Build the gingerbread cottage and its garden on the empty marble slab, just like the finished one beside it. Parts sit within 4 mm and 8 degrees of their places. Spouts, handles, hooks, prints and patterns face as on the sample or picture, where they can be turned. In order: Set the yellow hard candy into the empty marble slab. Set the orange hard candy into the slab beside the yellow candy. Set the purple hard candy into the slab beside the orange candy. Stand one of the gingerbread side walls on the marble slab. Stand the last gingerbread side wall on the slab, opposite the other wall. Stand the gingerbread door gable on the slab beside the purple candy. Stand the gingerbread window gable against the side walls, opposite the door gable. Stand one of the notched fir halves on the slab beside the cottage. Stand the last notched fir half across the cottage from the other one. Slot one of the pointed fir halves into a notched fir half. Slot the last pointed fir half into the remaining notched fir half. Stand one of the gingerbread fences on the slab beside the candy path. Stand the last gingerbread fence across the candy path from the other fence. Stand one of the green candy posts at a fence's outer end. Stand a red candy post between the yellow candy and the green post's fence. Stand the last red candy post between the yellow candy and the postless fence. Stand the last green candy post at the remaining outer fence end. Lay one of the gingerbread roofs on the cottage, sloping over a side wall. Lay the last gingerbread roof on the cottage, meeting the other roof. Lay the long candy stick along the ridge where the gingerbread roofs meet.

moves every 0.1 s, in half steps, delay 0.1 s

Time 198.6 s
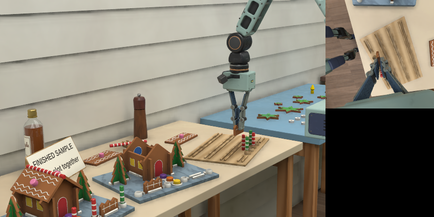C513 R560607668500600501420500560006e598464637

R438504410499512502500
R435504408497512501500
R436504411498512499500
R436506411500512500500
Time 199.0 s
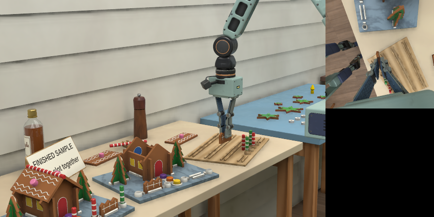C513 R546608648500600500426500567006e588463628

R437506409499512502500
R437506409497512501500
R438506410498512499500
R439510414500512500500
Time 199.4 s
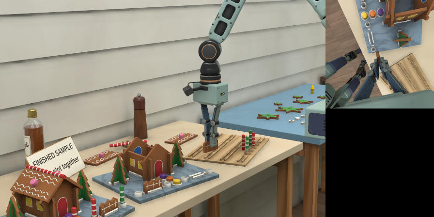C513 R532609629500600500433500574006e577465617

R451528432499510502500
R470544456499506502500
R485540479
R495526492
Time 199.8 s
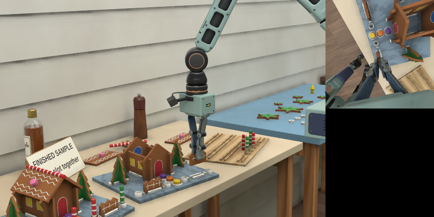C513 R521615614500600500438500579006e567470609

R498512499
hold
hold
R502500501
